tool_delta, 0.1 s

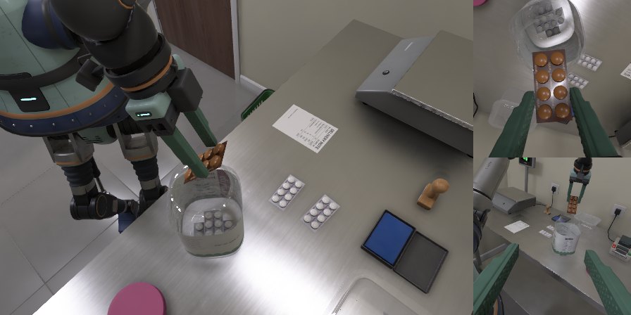R -570 250 397, 95 28 -11, -10 -5 -99, 80. L -60 352 242, 29 96 -6, 18 1 98, 42. Camera 665, -3 83 55, 100 4 0

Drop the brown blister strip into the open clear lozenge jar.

R500500500 L500500501500500500491
